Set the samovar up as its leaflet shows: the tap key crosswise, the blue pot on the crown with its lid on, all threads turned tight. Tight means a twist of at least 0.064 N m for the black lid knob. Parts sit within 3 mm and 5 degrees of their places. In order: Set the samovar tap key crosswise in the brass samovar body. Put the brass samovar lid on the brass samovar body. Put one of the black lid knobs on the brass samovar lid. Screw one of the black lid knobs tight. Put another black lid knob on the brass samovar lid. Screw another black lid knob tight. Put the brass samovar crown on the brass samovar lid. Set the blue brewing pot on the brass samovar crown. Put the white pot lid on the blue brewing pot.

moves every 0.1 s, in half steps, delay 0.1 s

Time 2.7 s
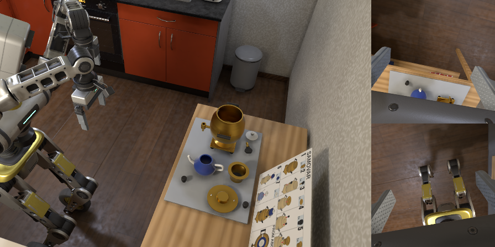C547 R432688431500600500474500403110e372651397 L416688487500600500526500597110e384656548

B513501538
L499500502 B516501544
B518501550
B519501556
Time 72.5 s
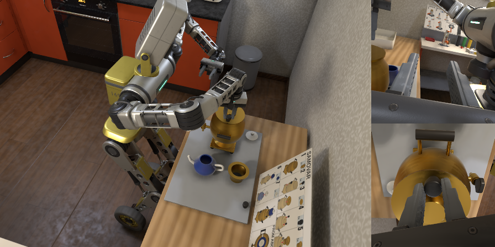C547 R554742486500600500403500523023e508682431 L530732544463488408407500537040e499708635

R500500500500618500500
R500500500500616500500
R500500500500616500500e489470517
R500500500500618500500
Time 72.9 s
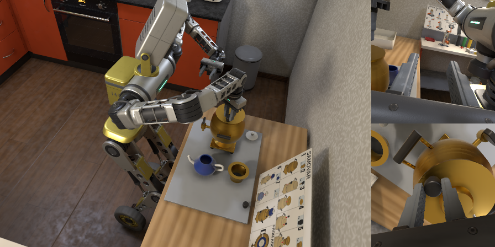C547 R554742486500600500456500590023e506676434 L530732544463488408407500537040e499708635

R500500500500618500500
R500500500500616500500
R500500500500616500500
R500500500500618500500e485470528
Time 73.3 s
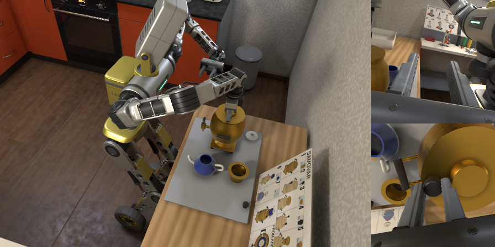C547 R554742486500600500542500591023e503671438 L530732544463488408407500537040e499708635

R500500500500618500500
R500500500500616500500
R500500500500616500500
R500500500500616500500
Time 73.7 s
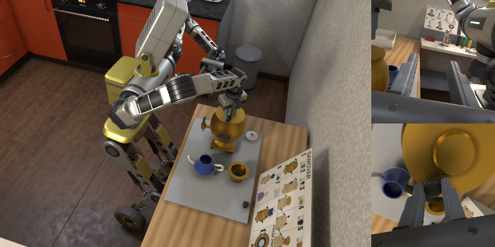C547 R554742486500600500597500525023e500665444 L530732544463488408407500537040e499708635

R500500500500616500500
R500500500500612500500
R501500498499588502500
R501500498499558502500
